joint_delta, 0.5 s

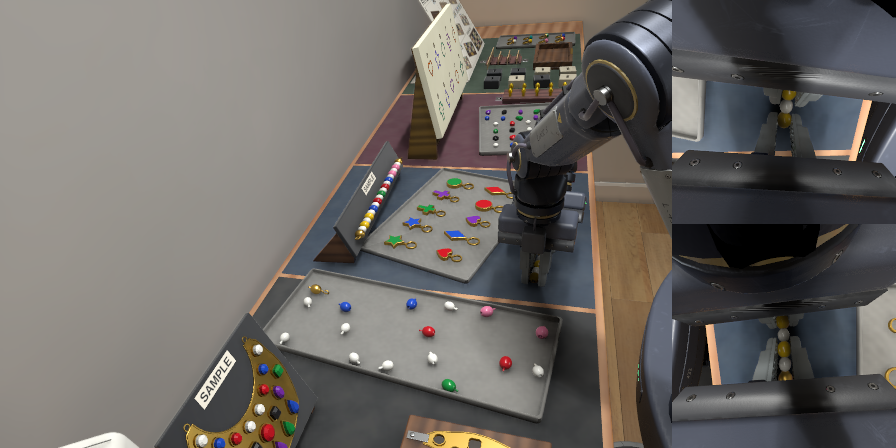R joints 37 35 57 125 -26 35 -56, 350 -48 857, -3 56 -82, 100 5 0, 15. L joints -34 35 7 111 -25 51 -27, 349 -9 854, 0 0 -100, -100 -8 0, 15. Torso joints 426. Base. Camera 205 719 1440, 49 -69 -53, -85 -50 -14

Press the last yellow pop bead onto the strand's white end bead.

R505504502501501496495485 L506493502507502488495486 B500500500
